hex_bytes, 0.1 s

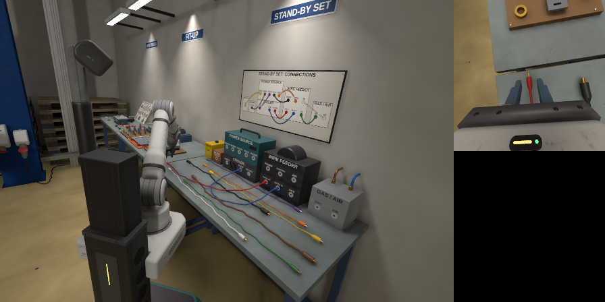R -389 544 1444, -27 89 38, 82 0 57, 32. Base. Camera 616, 2 31 95, 100 -7 0

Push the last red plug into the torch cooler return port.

8267E881B8038047EFB59800800800
